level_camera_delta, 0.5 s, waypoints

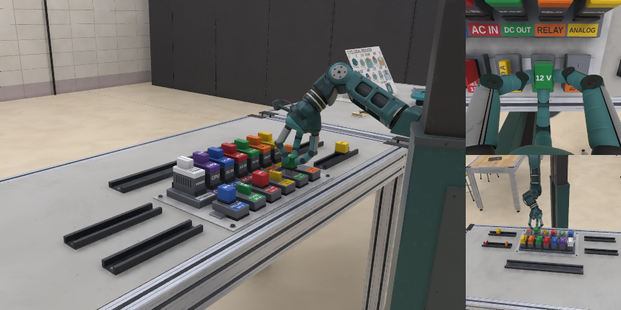R 168 372 1116, -16 97 15, 93 10 35, 19, tips 0 -20 150, 18 10 151, -10 6 148. Base. Camera 1245, 1 31 95, 100 -2 0

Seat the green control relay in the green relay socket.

R500514502500500500485t501529481i465475468m522488484 B500500500
